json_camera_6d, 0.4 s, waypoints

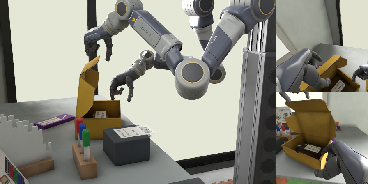R -69 24 1358, 0 89 -45, -97 -11 -21, 32, tips 15 15 125, 15 80 126, 6 44 75, -10 41 66, -21 39 60. L -142 -131 1186, -7 78 62, 93 28 -24, 39, tips 15 -10 125, 15 -84 126, 6 -44 75, -10 -40 66, -21 -39 59. Base. Camera 444, 0 -97 -25
{"right": {"position": [-0.069, 0.024, 1.358], "rotation": [0.239, -0.432, -0.869, -0.971, -0.110, -0.212], "gripper": 0.032, "thumb": [0.015, 0.015, 0.125], "index": [0.015, 0.080, 0.126], "middle": [0.006, 0.044, 0.075], "ring": [-0.010, 0.041, 0.066], "little": [-0.021, 0.039, 0.060]}, "left": {"position": [-0.142, -0.131, 1.186], "rotation": [0.360, -0.563, 0.744, 0.930, 0.275, -0.242], "gripper": 0.039, "thumb": [0.015, -0.010, 0.125], "index": [0.015, -0.084, 0.126], "middle": [0.006, -0.044, 0.075], "ring": [-0.010, -0.040, 0.066], "little": [-0.021, -0.039, 0.059]}, "base": [0.000, 0.000, 0.000]}

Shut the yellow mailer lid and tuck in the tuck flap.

{"right": {"position": [-0.068, 0.018, 1.359], "rotation": [0.231, -0.432, -0.872, -0.973, -0.098, -0.209], "gripper": 0.032, "thumb": [0.016, 0.015, 0.125], "index": [0.014, 0.080, 0.126], "middle": [0.006, 0.044, 0.075], "ring": [-0.010, 0.041, 0.066], "little": [-0.021, 0.039, 0.060]}, "left": {"position": [-0.145, -0.111, 1.131], "rotation": [0.548, -0.512, 0.661, 0.799, 0.554, -0.233], "gripper": 0.039, "thumb": [0.015, -0.010, 0.125], "index": [0.015, -0.084, 0.126], "middle": [0.006, -0.044, 0.075], "ring": [-0.010, -0.040, 0.066], "little": [-0.021, -0.039, 0.059]}, "base": [0.000, 0.000, 0.000]}
